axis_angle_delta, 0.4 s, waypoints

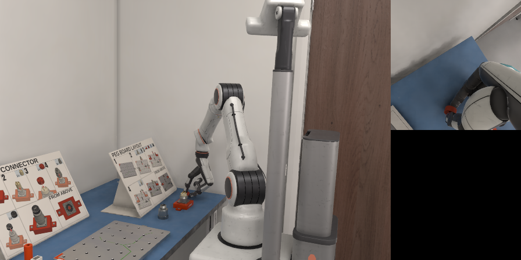R 449 -471 29, 60 22 -77, -72 -27 -64, 0, tips 22 51 176, 23 83 178, 10 63 89, -14 60 80, -31 59 72. Base. Camera -217 1196 614, 36 -92 -15, -93 -36 3

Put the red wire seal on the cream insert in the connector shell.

position: -0.4 -0.2 0.4; gripper: 1.8; thumb: 0.0 -1.5 0.0; index: -0.1 1.5 0.0; middle: 0.0 -0.2 0.8; ring: 0.0 -0.3 0.7; little: 0.0 -0.2 0.5
base: 0.0 0.0 0.0
